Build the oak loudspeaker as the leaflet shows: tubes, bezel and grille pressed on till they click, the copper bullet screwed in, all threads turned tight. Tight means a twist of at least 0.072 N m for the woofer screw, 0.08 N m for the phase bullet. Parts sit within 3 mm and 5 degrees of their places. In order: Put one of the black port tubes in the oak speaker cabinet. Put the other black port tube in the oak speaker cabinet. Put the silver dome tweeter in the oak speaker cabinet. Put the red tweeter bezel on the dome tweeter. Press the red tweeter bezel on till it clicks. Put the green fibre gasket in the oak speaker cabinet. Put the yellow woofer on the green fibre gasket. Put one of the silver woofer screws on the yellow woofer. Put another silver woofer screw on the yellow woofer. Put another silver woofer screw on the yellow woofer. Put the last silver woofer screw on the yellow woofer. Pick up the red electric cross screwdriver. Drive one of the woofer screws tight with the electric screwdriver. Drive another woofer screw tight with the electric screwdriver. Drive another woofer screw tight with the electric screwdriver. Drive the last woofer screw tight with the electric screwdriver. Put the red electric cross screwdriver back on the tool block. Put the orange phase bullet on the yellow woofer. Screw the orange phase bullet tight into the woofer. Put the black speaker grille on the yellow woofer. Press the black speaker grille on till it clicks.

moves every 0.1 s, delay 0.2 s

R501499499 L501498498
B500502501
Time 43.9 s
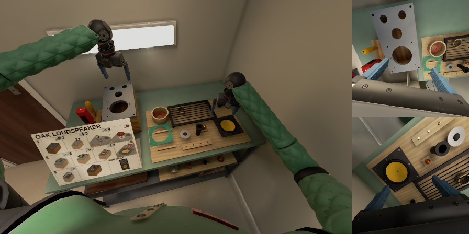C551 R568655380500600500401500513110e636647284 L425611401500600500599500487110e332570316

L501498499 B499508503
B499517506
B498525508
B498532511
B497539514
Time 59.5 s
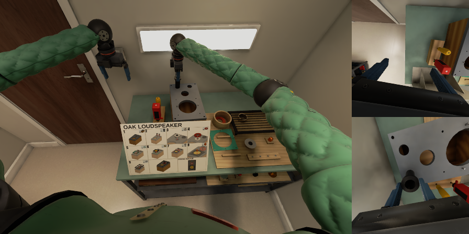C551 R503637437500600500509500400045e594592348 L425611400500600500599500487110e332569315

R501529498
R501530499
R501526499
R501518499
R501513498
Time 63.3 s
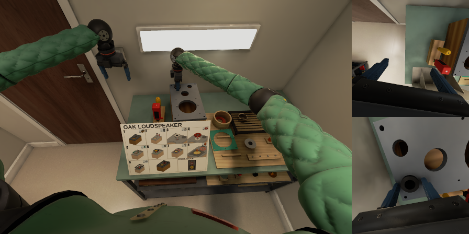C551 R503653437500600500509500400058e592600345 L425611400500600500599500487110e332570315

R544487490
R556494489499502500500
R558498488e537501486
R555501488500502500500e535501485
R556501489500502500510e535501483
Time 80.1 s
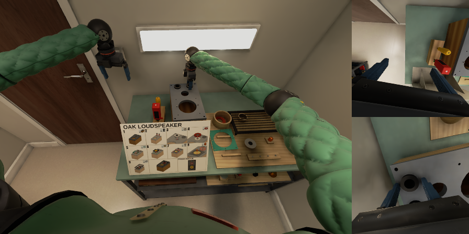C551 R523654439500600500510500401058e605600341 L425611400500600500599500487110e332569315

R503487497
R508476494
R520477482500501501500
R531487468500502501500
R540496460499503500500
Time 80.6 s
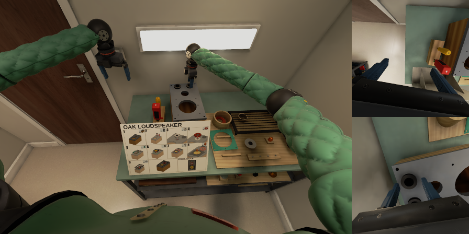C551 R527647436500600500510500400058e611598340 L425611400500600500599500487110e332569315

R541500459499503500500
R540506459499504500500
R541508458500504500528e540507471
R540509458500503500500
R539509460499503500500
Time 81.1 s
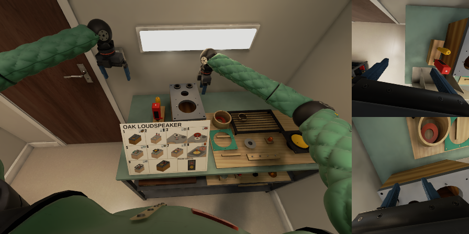C551 R547649416500600500504500400066e635602324 L425611400500600500599500487110e331569315

R539511460499503500500
R540512460499503500500
R540513459500503500500
R539513460500504500500
R539513459499504500500
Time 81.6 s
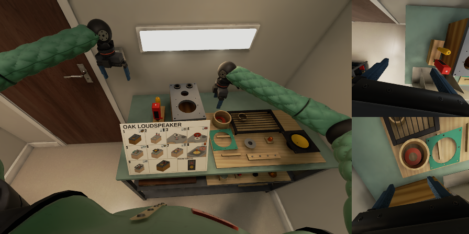C551 R567655396500600500498500400086e656604305 L425611400500600500599500487110e331570315

R540513459499503501500
R540513460500503501500
R539513461500503500500e527491461
R538512460500503500500
R538512461499503500500
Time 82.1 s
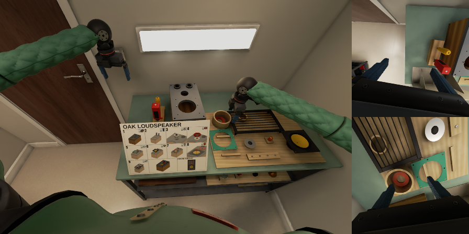C551 R587662375500600500492500400086e673602281 L424611401500600500599500487110e331570316

R540513460499503500500
R539513461500503500500
R536515462500503500500
R531517467
R521518478500501500500
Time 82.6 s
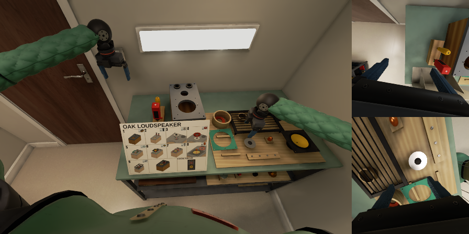C551 R606670356500600500487500401086e685594258 L424611401500600500599500487110e331570316

R510518490
R503515496
R500510499
R500504499
hold
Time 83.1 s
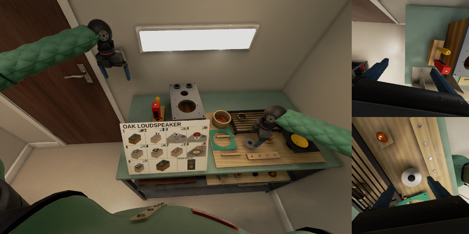C551 R612678350500600500486500401086e687593252 L424611401500600500599500487110e331570317

hold
R499498499
hold
hold
R499499500
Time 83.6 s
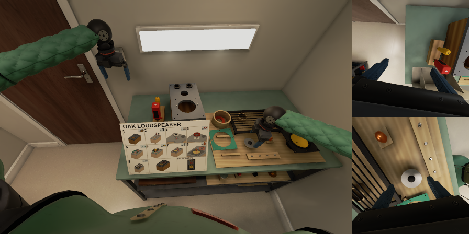C551 R612679350500600500486500401086e687593252 L424611401500600500599500487110e331570317

hold
hold
hold
R497508498
R495517497
R496521497
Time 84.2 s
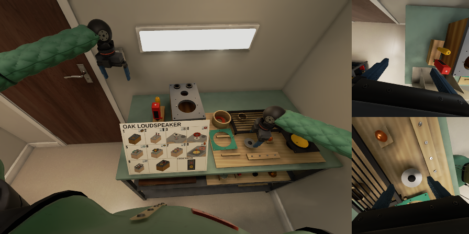C551 R612679350500600500486500401086e687594252 L424611401500600500599500487110e331570316

R499517499
R500512499
R500507499
R500503499
hold
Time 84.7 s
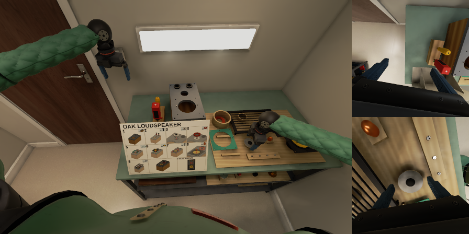C551 R611688349500600500486500401086e685598253 L424611401500600500599500487110e331570316

hold
R500499499500501500460
R500499499500501500460
R500499499500500500460
R500498499500499500490
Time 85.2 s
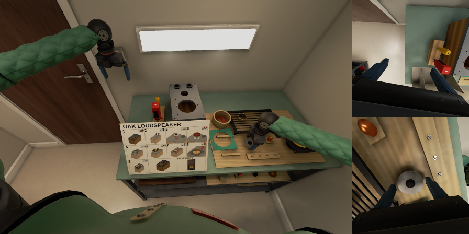C551 R611689349500600500485500401065e685598253 L424611401500600500599500487110e331570316

R500498499500500500490
R500499499500500500490
hold
hold
hold
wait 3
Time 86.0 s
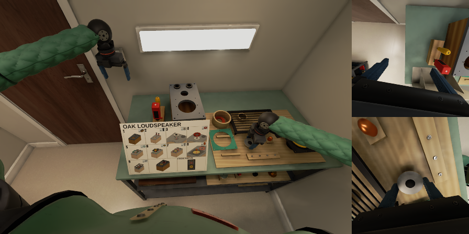C551 R611689349500600500485500401065e685598253 L424611401500600500599500487110e331570316

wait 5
R500487499
R497475501e501493507
R486466510
R473463519500499500500
R464467526500497500500
R460470529500497500500
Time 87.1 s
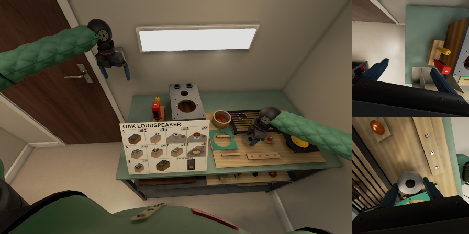C551 R605677353500600500486500401065e684596258 L424610401500600500599500487110e331570317

R460473529500497500500
R459472529500497500500
R460473529500497500500
R459472530501497500500e472507549
R459473529501496500500e470504549
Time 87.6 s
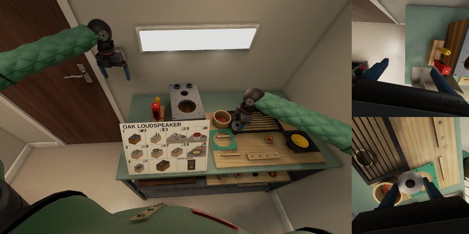C551 R585663369500600499491499400065e674603279 L424611401500600500599500487110e331570316

R460474528
R459473529500497500500
R462474529500497500500
R460474530501496500500
R459476530501496500500
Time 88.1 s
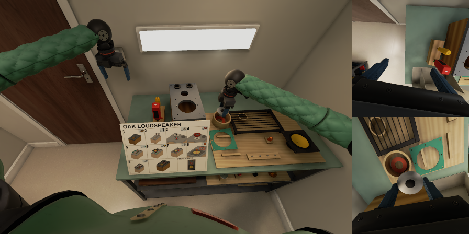C551 R563650385500600500497500400065e659604301 L424611401500600500599500487110e331570316

R459480530500497500500
R457483531500497501500
R457487531501497501500
R457489532501497500500
R457493532501497500500e452494536
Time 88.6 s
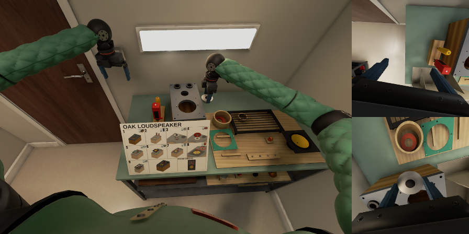C551 R541641401499600500504500400065e639603322 L425611400500600500599500487110e331569315

R457495531501497500500e451493534
R459497530501497500500
R463500527
R473505520501499501500
R484509512
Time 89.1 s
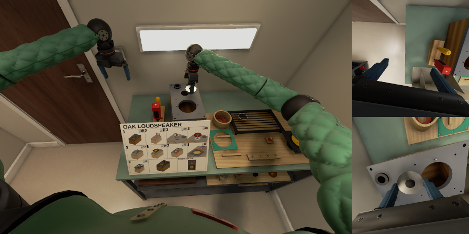C551 R519640418500600500508500400065e616600337 L425611400500600500599500487110e332569315

R494510505
R500507500500500500500
R501503498
hold
hold
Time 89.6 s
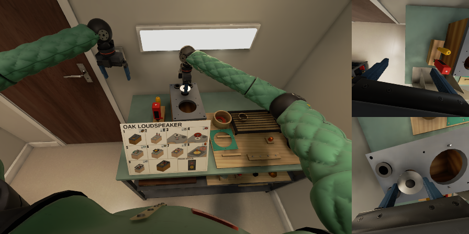C551 R515645421500600500509500400065e611601338 L425610400500600500599500487110e332569315

hold
hold
hold
R502497499
R503497498
R502497498
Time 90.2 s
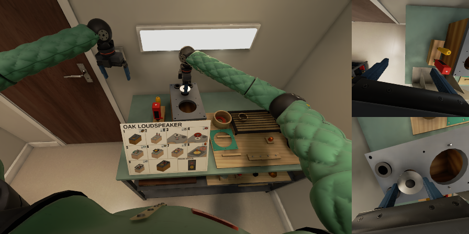C551 R515645421500600500509500400065e611601338 L425611400500600500599500487110e332569315

hold
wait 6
R501498499
R501500499
R501502498
R500503498501499501500
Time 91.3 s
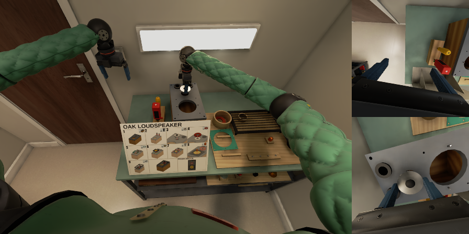C551 R515645421500600500509500400065e611602338 L425611400500600500599500487110e332569315

R501503499
R501502499
R501502499
R501503498
R501503498
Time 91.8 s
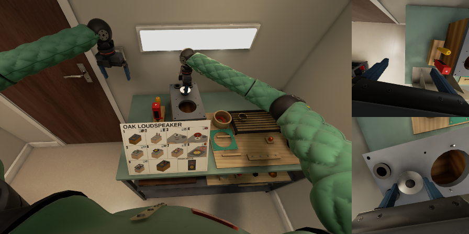C551 R515648421499600501510501400065e611603337 L425611400500600500599500487110e332569315

R501503499
R501504499
R501503499
R501503498
R501503498
